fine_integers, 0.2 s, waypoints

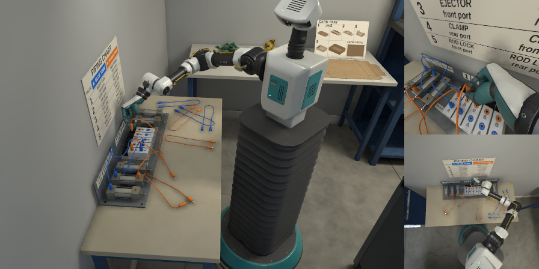R 500 -471 1016, 33 51 -79, 84 -55 0, 2, tips 15 34 124, 16 58 126, 7 45 63, -10 43 56, -22 42 50. Base. Camera 1034 603 1864, -53 -58 -61, -75 66 2
49973,-47065,101646,-23872,-12958,-8133,226,1464,3422,12399,1582,5761,12554,688,4536,6288,-1026,4327,5554,-2208,4221,5048,0,0,0

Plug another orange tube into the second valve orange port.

50103,-46842,99785,-23820,-12883,-8090,0,1618,4498,12116,1734,4622,12139,684,4499,6327,-1064,4280,5528,-2166,4220,5038,4,0,2
